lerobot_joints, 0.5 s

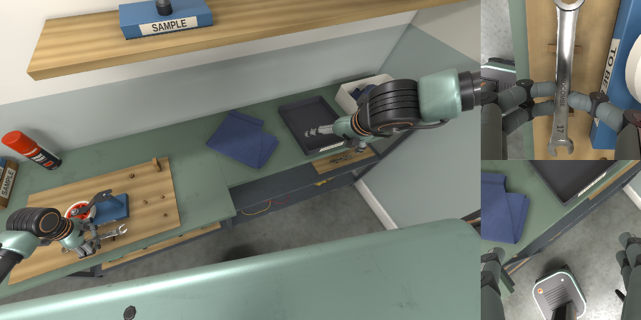R joints -20 126 141 -117 47 14, 418 -339 1128, 40 -12 -91, -43 -90 -7, 126, tips 0 -75 146, 12 74 147, -12 74 147. L joints -22 53 104 50 -76 -158, 328 457 861, 0 0 -100, 98 18 0, 11, tips 0 16 130, 12 -12 131, -12 -13 131. Torso joints 827. Base. Camera 120 -11 1574, 52 -9 -85, -17 -99 0
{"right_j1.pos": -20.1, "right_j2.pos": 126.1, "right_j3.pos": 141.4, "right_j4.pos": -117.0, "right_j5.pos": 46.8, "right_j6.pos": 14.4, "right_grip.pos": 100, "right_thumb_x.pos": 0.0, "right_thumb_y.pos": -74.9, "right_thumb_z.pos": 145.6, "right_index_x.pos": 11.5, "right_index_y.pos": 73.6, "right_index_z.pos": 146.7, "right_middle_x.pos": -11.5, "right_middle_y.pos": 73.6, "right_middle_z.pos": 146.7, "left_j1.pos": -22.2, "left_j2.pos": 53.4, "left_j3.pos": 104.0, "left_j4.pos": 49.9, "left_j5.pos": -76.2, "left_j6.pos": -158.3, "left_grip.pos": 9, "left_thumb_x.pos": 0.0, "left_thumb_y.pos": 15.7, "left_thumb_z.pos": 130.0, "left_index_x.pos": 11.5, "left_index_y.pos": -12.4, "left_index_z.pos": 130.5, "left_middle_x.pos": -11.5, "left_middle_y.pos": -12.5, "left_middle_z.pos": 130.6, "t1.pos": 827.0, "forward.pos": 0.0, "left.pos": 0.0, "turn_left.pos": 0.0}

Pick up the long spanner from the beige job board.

{"right_j1.pos": -20.0, "right_j2.pos": 125.7, "right_j3.pos": 141.4, "right_j4.pos": -117.0, "right_j5.pos": 47.0, "right_j6.pos": 14.1, "right_grip.pos": 100, "right_thumb_x.pos": 0.0, "right_thumb_y.pos": -74.9, "right_thumb_z.pos": 145.6, "right_index_x.pos": 11.5, "right_index_y.pos": 73.6, "right_index_z.pos": 146.8, "right_middle_x.pos": -11.5, "right_middle_y.pos": 73.6, "right_middle_z.pos": 146.8, "left_j1.pos": -24.2, "left_j2.pos": 63.9, "left_j3.pos": 117.8, "left_j4.pos": 56.3, "left_j5.pos": -79.6, "left_j6.pos": -144.7, "left_grip.pos": 0, "left_thumb_x.pos": 0.0, "left_thumb_y.pos": 9.7, "left_thumb_z.pos": 126.7, "left_index_x.pos": 11.5, "left_index_y.pos": -8.5, "left_index_z.pos": 128.5, "left_middle_x.pos": -11.5, "left_middle_y.pos": -7.7, "left_middle_z.pos": 128.4, "t1.pos": 826.8, "forward.pos": 0.0, "left.pos": -0.1, "turn_left.pos": 0.0}
